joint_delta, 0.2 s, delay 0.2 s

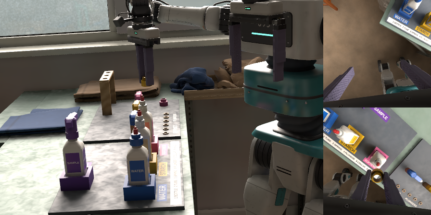R joints 99 65 -79 119 103 -105 -119, 375 -285 242, 0 0 -100, -9 -100 0, 33. L joints 134 46 -105 113 -55 95 -115, 361 187 333, 0 0 -100, 0 -100 0, 128. Torso joints 391. Base. Camera 1236 1092 610, -53 -80 -27, -82 57 -6

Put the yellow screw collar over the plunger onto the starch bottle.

R476330497376459514360490 L500500500500501500500500 B500500500
